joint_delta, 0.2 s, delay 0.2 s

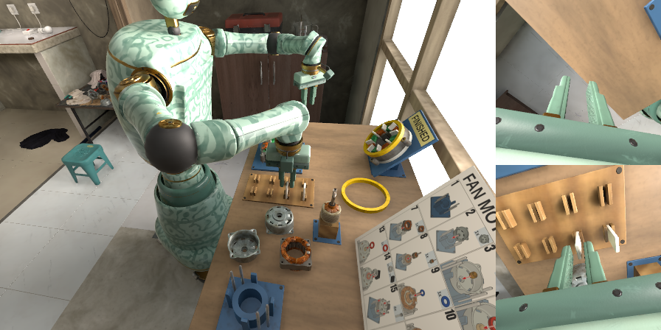R joints 114 53 -110 110 -115 93 -63, 493 -260 62, 0 0 -100, 100 1 0, 17. L joints 91 34 -72 99 127 -128 -128, 532 161 100, 0 0 -100, -82 -57 0, 24. Torso joints 222. Base. Camera 534 -807 593, -20 74 -64, 98 21 -7

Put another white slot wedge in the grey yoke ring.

R496502500504494494507483 B500500500
